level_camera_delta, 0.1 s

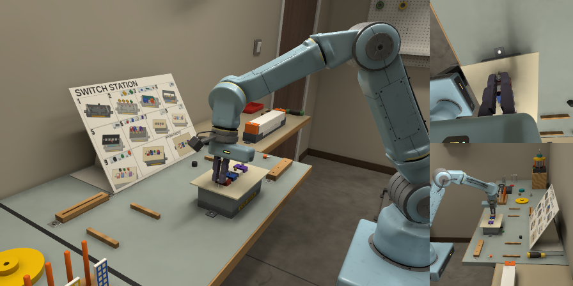R 24 345 703, -9 98 -17, -86 1 52, 8. Camera 437, 2 34 94, 100 -5 0

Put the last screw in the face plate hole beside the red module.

R501502500500500500492
